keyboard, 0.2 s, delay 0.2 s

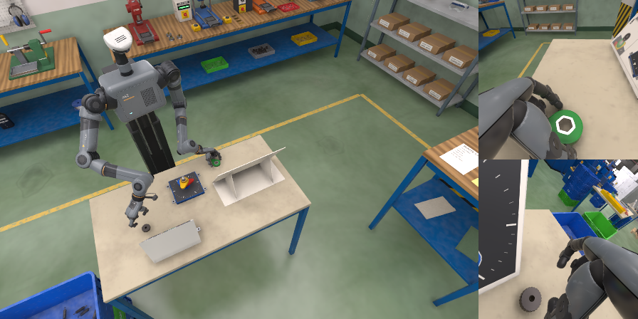R -575 1296 666, 0 100 1, -59 1 -80, 30, tips 17 15 108, 27 78 109, 6 44 75, -13 40 67. L -212 1401 1134, 37 86 -36, -59 -9 -80, 40, tips 17 -7 124, 27 -85 125, 6 -44 75, -13 -40 67. Base. Camera 1415, -3 77 63, 100 4 0

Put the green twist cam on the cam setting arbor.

L> w1 x3 thumb 0 -3 0 index 0 4 0
